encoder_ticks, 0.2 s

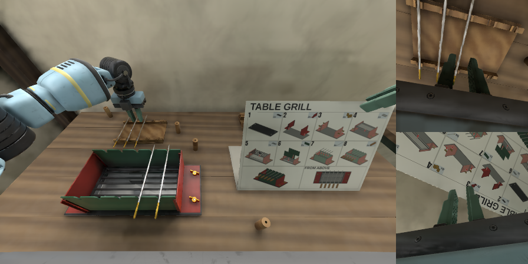R joints 138 78 -74 123 94 -98 4, 441 -376 313, 47 1 -88, -58 76 -30, 16. L joints 116 31 -87 62 -93 92 32, 645 269 91, 0 1 -100, 1 -100 -1, 22. Torso joints 392. Base. Head 0 47. Camera 199 0 476, 69 0 -73, 0 -100 0
3619,2934,1211,3442,3116,935,2097,16,3367,2404,1062,2756,992,3089,2407,22,392,0,0,2048,2048,2578

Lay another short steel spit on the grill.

3619,2934,1211,3442,3116,935,2097,16,3357,2404,1060,2756,987,3079,2408,22,392,0,0,2048,2047,2577
